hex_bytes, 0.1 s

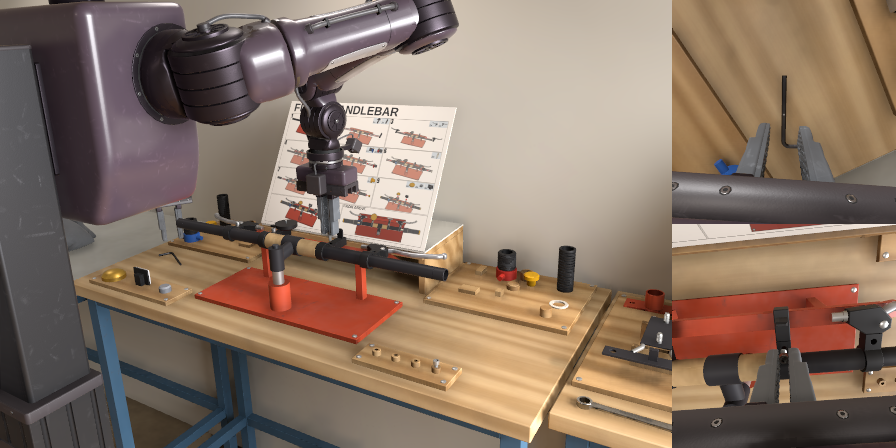R -33 394 1150, 0 100 0, 83 0 -56, 8. L -423 492 1443, 3 100 -8, -93 0 -37, 27. Base. Camera 545, -2 32 95, 100 5 0

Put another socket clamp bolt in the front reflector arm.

7FF801820800800800FF2800800800800800800C20800800800
